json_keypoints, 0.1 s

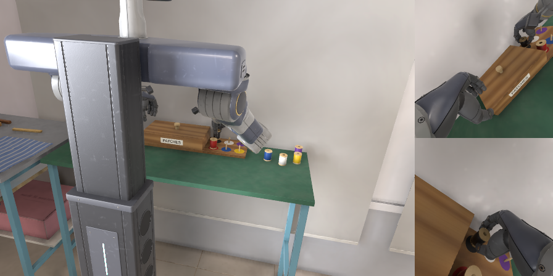R 708 -78 63, 26 4 -97, 97 0 26, 28, tips 15 25 124, 24 68 126, 6 68 125, -10 42 56, -22 41 51. L 562 213 163, 11 0 -99, -97 24 -10, 45, tips 15 -16 125, 20 -77 125, 4 -76 125, -12 -77 121, -27 -79 109. Base. Camera -645 -347 631, 89 21 -40, 24 -97 4
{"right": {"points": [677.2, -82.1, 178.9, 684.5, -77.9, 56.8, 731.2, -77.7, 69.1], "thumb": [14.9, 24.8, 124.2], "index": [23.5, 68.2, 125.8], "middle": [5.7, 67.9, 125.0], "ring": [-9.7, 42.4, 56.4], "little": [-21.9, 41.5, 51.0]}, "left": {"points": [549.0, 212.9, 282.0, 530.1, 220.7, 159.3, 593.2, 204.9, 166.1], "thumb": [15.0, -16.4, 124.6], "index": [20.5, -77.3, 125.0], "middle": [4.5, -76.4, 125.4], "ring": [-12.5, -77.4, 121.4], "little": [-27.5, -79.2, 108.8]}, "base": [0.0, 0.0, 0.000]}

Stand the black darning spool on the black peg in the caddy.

{"right": {"points": [677.4, -82.1, 170.0, 691.7, -77.9, 49.8, 724.3, -77.7, 58.4], "thumb": [15.8, 32.6, 123.1], "index": [22.9, 62.8, 124.7], "middle": [5.7, 66.6, 124.6], "ring": [-9.9, 41.8, 56.8], "little": [-21.3, 40.7, 51.5]}, "left": {"points": [549.1, 213.1, 281.9, 530.3, 220.8, 159.2, 593.2, 205.2, 165.9], "thumb": [15.2, -16.0, 124.8], "index": [20.5, -77.7, 125.3], "middle": [4.5, -76.3, 125.4], "little": [-27.6, -78.7, 108.9]}}
